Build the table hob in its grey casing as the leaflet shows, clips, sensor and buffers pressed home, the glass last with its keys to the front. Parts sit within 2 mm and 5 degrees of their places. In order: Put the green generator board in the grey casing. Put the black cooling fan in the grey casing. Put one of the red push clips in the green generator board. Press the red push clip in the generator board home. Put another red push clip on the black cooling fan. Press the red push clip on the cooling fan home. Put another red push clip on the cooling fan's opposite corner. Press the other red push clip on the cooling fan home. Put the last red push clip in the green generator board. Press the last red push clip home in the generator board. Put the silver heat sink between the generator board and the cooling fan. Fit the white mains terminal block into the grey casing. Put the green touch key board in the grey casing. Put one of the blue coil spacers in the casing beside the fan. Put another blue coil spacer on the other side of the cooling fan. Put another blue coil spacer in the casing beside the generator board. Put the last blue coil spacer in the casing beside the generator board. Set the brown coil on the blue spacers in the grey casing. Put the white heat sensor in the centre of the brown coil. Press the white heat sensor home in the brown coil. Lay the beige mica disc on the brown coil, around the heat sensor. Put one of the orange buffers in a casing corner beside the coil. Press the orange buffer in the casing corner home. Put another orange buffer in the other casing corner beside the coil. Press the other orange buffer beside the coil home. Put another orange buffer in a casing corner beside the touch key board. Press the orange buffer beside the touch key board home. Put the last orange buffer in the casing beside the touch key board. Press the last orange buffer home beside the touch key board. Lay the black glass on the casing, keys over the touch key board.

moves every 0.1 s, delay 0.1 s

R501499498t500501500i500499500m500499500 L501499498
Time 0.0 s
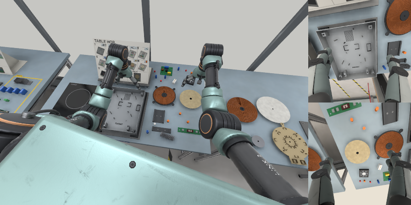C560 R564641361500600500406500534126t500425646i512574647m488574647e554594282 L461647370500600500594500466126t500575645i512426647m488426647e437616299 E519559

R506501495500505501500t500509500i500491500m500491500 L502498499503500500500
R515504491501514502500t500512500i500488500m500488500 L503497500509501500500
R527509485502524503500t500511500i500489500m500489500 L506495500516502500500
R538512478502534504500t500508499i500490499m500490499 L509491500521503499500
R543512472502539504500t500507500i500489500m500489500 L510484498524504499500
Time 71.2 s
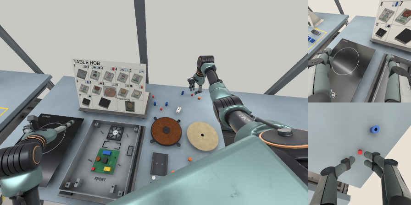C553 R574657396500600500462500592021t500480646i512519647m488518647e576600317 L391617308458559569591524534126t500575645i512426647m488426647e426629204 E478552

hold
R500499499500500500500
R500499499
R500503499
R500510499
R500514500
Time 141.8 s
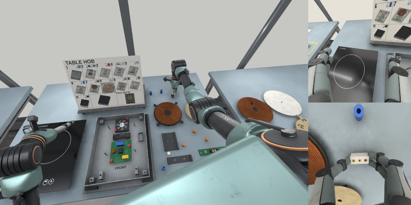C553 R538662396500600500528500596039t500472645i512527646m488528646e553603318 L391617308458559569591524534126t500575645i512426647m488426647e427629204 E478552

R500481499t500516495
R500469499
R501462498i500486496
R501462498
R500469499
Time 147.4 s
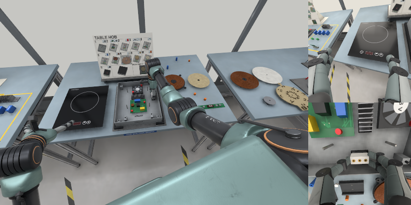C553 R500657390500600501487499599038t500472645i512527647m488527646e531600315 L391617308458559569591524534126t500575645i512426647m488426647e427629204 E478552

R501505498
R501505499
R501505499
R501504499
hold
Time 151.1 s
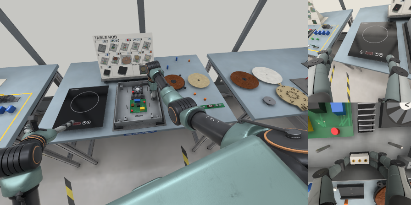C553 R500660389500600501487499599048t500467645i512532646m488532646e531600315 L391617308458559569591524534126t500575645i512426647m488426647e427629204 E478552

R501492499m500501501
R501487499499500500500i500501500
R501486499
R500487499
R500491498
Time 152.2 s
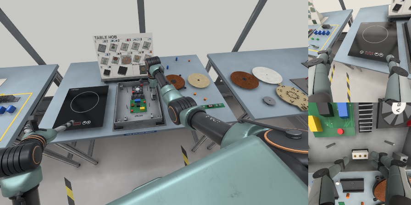C553 R501651389500600500487500599045t500468645i512531646m488530647e531599316 L391617308458559569591524534126t500575645i512426647m488426647e427629204 E478552

R532482494t500505500i500495500m500495500
R544491492t500504500m500495500
R550499492m500501501
R553503492t500515495i500489497m500488496
R553503491t500501500i500497500m500499500
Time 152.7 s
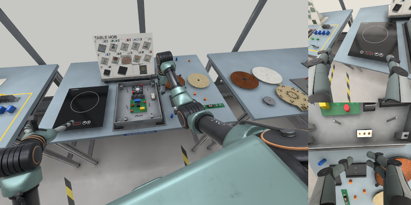C553 R520645386500600500487500599031t500476645i512524646m488523646e547608312 L391617308458559569591524534126t500575645i512426647m488426647e426629204 E478552

R553503491t500509497i500493498m500492498
R552502491t500493503i500503502m500505502
R552502491
R552502491
R552502491
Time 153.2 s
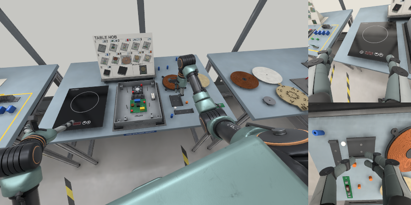C553 R549647382500600500487500599025t500479645i512521646m488521646e572611307 L391617308458559569591524534126t500575645i512426647m488426647e426629204 E478552

R552502491
R552503491
R552502491
R551502491
R551502491
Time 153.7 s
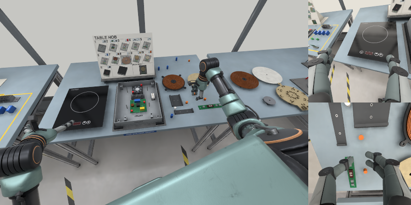C553 R577649378500600500487500599027t500477645i512521647m488522646e597603301 L391617308458559569591524534126t500575645i512426647m488426647e426629204 E478552

R552502491
R551502491
R544505492
R538508493
R522513495
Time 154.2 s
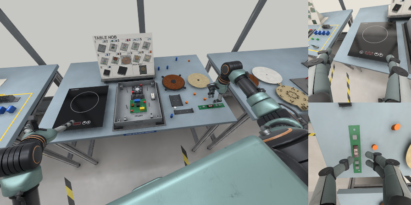C553 R603652374500600500487500599027t500477645i512521647m488522646e613592294 L391617308458559569591524534126t500575645i512426647m488426647e426629204 E478552

R508516497
R501511499
hold
hold
hold
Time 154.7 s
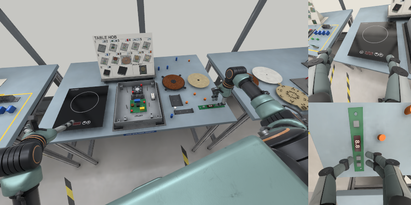C553 R607657373500600500487500599027t500477645i512521647m488522646e612593294 L391617308458559569591524534126t500575645i512426647m488426647e426629204 E478552

hold
hold
R499498498
hold
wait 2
R500506498
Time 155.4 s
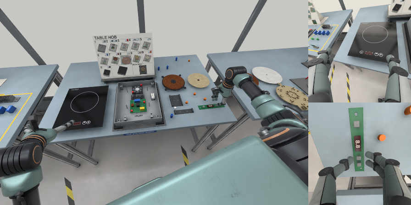C553 R607657373500600500487500599027t500477645i512521647m488522646e613593294 L391617308458559569591524534126t500575645i512426647m488426647e426629204 E478552

R499514498
R499517498501500499500
R499515498
R499509497
R499502498500500500500
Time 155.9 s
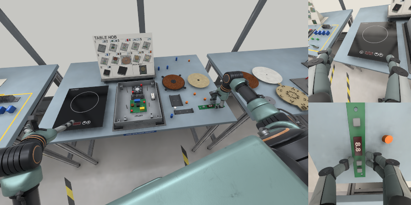C553 R607665372501600500487500599027t500477645i512521647m488522646e610597293 L391617308458559569591524534126t500575645i512426647m488426647e426629204 E478552

hold
R500499499i500501500
Rt500504500i500496500m500496500
Rt500505500i500495500m500495500
hold
Rt500505500i500495500m500495500
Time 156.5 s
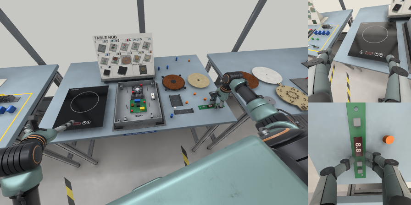C553 R607665372501600500487500599020t500481645i512518647m488518647e610597293 L391617308458559569591524534126t500575645i512426647m488426647e426629204 E478552

Rt500505500i500495500m500495500
Rt500505500i500494500m500495500
Rt500500499i500494500m500499500
Rt500505498i500496498m500496498
Rt500510496i500493497m500493497
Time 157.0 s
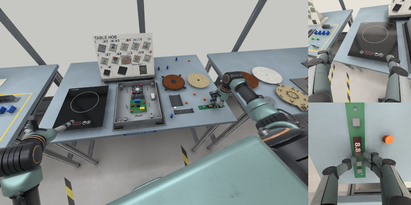C553 R607664373501600500487500599016t500482646i512515647m488515647e610597293 L391617308458559569591524534126t500575645i512426647m488426647e426629204 E478552

Rt500515494i500490495m500490496
R500498498
R500488499
R499475499
R499465499
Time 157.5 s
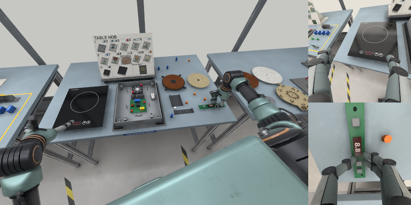C553 R607660372501600500487500599016t500482646i512515647m488516647e612594293 L391617308458559569591524534126t500575645i512426647m488426647e426629204 E478552

R499460498
R499464498
R500472498
R500485499
R500494499
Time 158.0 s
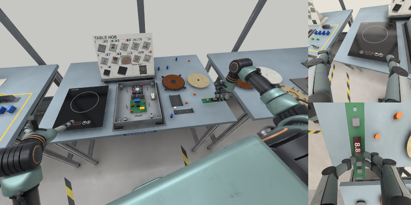C553 R607644372501600500487500599016t500482646i512515647m488516647e618585293 L391617308458559569591524534126t500575645i512426647m488426647e426629204 E478552

hold
hold
hold
B498506503
B494516509
B488528516
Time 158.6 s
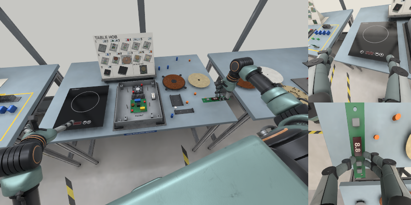C553 R606645372500600500487500599016t500482646i512515647m488516647e616584292 L390617308458559569591525534126t500575645i512426647m488426647e424629202 E478552

B484538522
B481547527
B478553531
B475557534
B475558535
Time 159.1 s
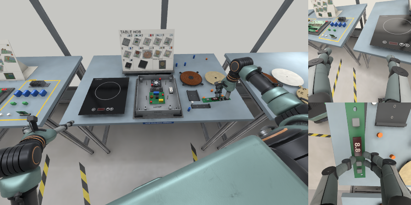C553 R607644372501600500487500599016t500482646i512515647m488516647e619584293 L391617308458559569591524534126t500575645i512426647m488426647e426629203 E478552

B475558534
B476557534
B478552531
B482544526
B485536521
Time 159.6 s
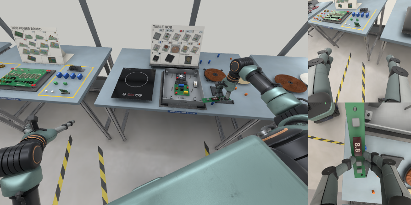C553 R607644373501600500487500599016t500482646i512515647m488516647e619585294 L391618309458559569591524534126t500575645i512426647m488426647e427629205 E478552

B490524515
B494514509
hold
hold
hold
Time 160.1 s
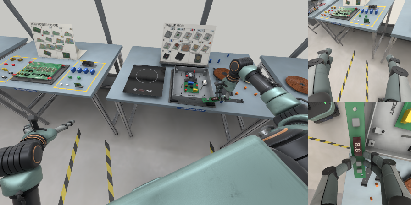C553 R607644373501600500487500599016t500482646i512515647m488516647e618585294 L391617309458559569591524534126t500575645i512426647m488426647e426629204 E478552

hold
hold
hold
hold
hold
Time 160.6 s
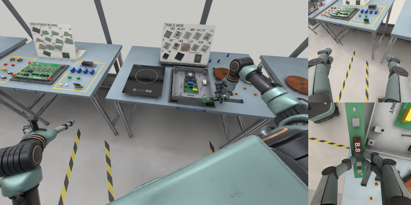C553 R607644372501600500487500599016t500482646i512515647m488516647e618585294 L391617308458559569591524534126t500575645i512426647m488426647e426629204 E478552

hold
hold
R490497502500502500500
R479497507500505500500
R469497513500507500500
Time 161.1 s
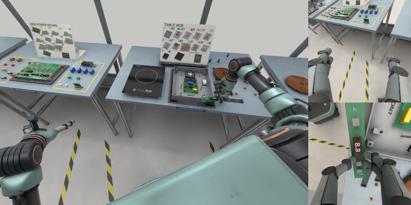C553 R602644374500600500491500600016t500482646i512515647m488516647e614589296 L391617308458559569591524534126t500575645i512426647m488426647e426629204 E478552

R462498516500509500500
R456498518500510500500
R454499518500511500500
R458500517501510500500
R465502514501508500500
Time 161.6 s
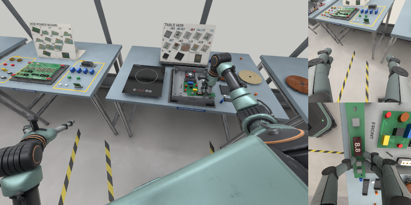C553 R581644384500600500509500600016t500482646i512515647m488516647e593601307 L391617308458559569591524534126t500575645i512426647m488426647e427629204 E478552

R477507508500505500500
R488512504500503500500
R496509501
hold
hold
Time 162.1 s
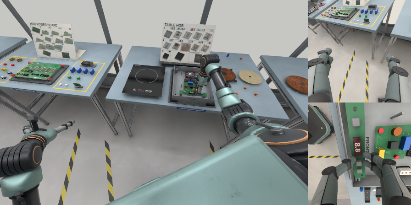C553 R574649387500600500515500599016t500482646i512515647m488516647e585604309 L391617308458559569591524534126t500575645i512426647m488426647e426629204 E478552

hold
R500500500501500499500
R501501501502500498500
R501502501
R501503500
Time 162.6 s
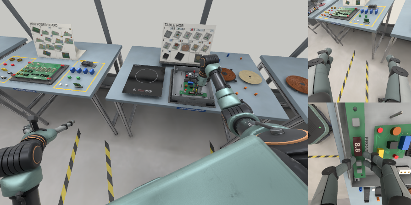C553 R574649388502600501515498599016t500482646i512515647m488516647e585604309 L391617308458559569591524534126t500575645i512426647m488426647e426629204 E478552

R500504499
R499505498
R499505498
R500504499
hold
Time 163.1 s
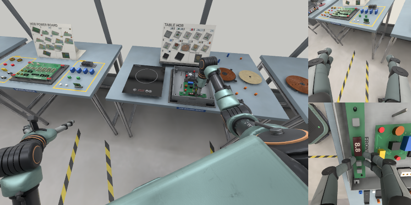C553 R574652388502600501515498599016t500482646i512515647m488516647e584605309 L391617308458559569591524534126t500575645i512426647m488426647e426629204 E478552

R500499499
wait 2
Rt500513495i500491497m500491497
Rt500507497i500496498m500496498
Rt500500499i500502499m500502499
Rt500497500i500504500m500504500
Ri500504500m500504500
Rt500497500
R500494498
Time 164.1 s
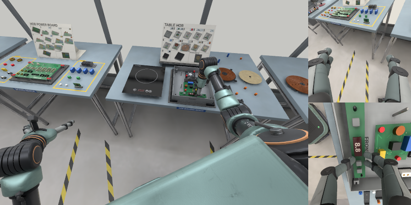C553 R575653388502600501515498599021t500480646i512519646m488519646e584605309 L391617308458559569591524534126t500575645i512426647m488426647e426629204 E478552

R500486498
R500480499
R500480499499500501500
R500485499
hold
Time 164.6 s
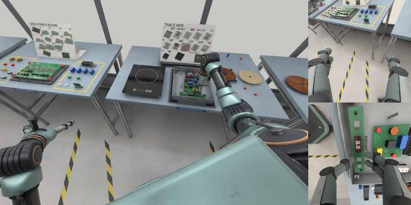C553 R575645388501600501515499599023t500479645i512520646m488520646e586602310 L391617308458559569591524534126t500575645i512426647m488426647e426629204 E478552

hold
hold
hold
hold
B502497500
B505490500
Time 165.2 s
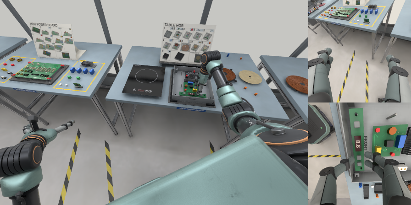C553 R575644388501600500515499599023t500479645i512520646m488520646e586602311 L391617308458559569591524534126t500575645i512426647m488426647e427629204 E478552

B509483500
R502501501 B512476500
B515470500
R502500500 B518463499
B522458499
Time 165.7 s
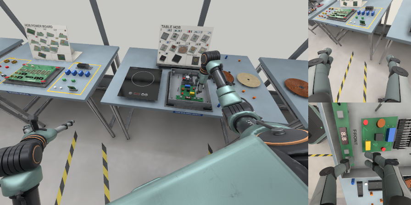C553 R575644388501600501515499599023t500479645i512520646m488520646e586602311 L391617309458559569591524534126t500575645i512426647m488426647e427629205 E478552

B524454500
B526450500
B527446499
B530441499
B531439499
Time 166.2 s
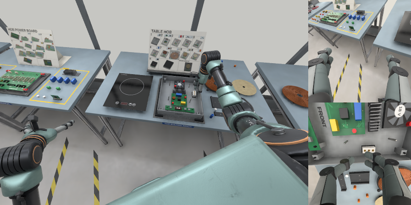C553 R575644388501600501515499599023t500479645i512520646m488520646e586602311 L391617309458559569591524534126t500575645i512426647m488426647e427629204 E478552

B532438499
B532438500
B534435500
B532437499
B531438499
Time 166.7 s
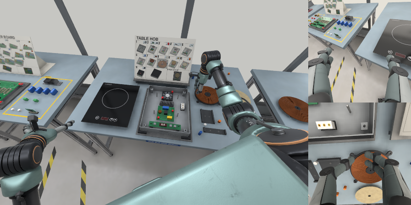C553 R575644388501600500515500599023t500479645i512520646m488520646e586602310 L391617308458559569591524534126t500575645i512426647m488426647e426629204 E478552

B531440499
B529444499
B527447500
B525450500
B523455500
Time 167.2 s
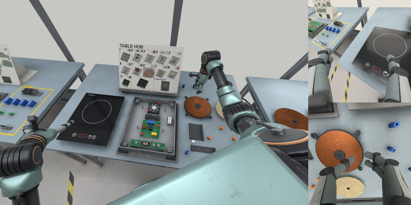C553 R574644387501600500515500599023t500479645i512520646m488520646e585602310 L391617308458559569591524534126t500575645i512426647m488426647e426629203 E478552

B521460499
B518466499
B514473500
B510480500
B507487500
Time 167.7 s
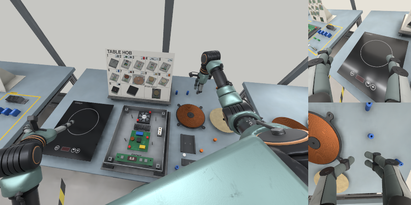C553 R574645387500600500515500599023t500479645i512520646m488520646e585602309 L391617308458559569591524534126t500575645i512426647m488426647e425629202 E478552

B504493500
hold
hold
hold
hold
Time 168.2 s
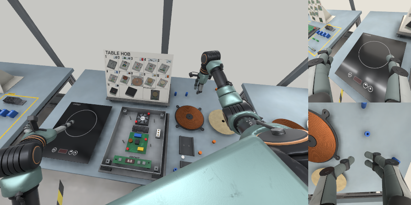C553 R575644388501600500515499599023t500479645i512520646m488520646e586602310 L391617308458559569591524534126t500575645i512426647m488426647e426629204 E478552

hold
R492503504i500501500m500501500
R484507509
R477511513500499500500
R475512515
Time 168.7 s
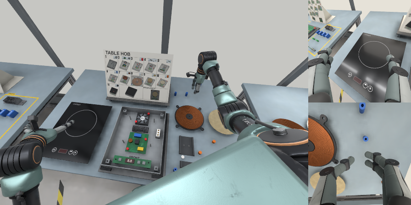C553 R569648391500600500514500599024t500479645i512520646m488520646e578603313 L391617308458559569591524534126t500575645i512426647m488426647e426629204 E478552

R479511512
R485509508
R493505504
R498501500500500501500
hold
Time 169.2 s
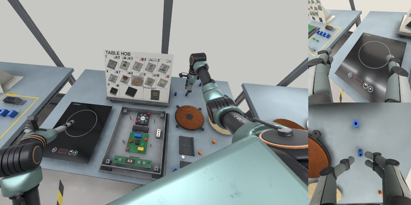C553 R562652396500600500514500599024t500479645i512520646m488521646e571602317 L391617308458559569591524534126t500575645i512426647m488426647e426629204 E478552

hold
R500508499
R501516500
R501519499
R501517500501500499500
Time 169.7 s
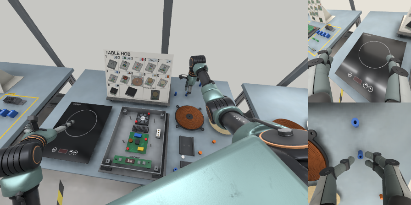C553 R562658396500600500514501599024t500479645i512520646m488521646e570602317 L391617308458559569591524534126t500575645i512426647m488426647e426629204 E478552

R500511499
hold
hold
hold
Rt500505500i500495500m500495500
hold
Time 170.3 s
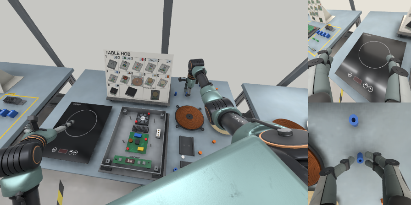C553 R562661396500600500514500599023t500480645i512520646m488520646e569603316 L391617308458559569591524534126t500575645i512426647m488426647e426629204 E478552

hold
Rt500505500i500495500m500495500
Rt500504500i500495500m500495500
Rt500504500i500495500
Rt500505500i500495500m500495500
